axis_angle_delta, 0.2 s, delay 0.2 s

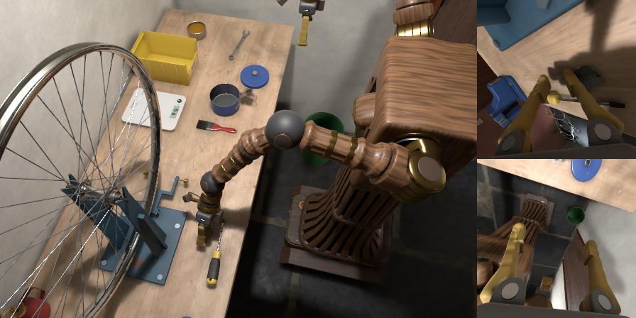R 366 -228 1224, -3 0 -100, 0 -100 0, 100. L 550 406 904, 6 57 -82, -10 -82 -57, 23. Camera 339 690 1998, 14 -47 -87, -97 -24 -3

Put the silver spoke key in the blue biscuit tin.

right position: 0.0 0.0 0.0; rotation: 0.81 -0.52 -0.25 0.1
left position: -0.3 -3.3 -0.1; rotation: -0.65 0.76 0.05 0.2; gripper: 2.4
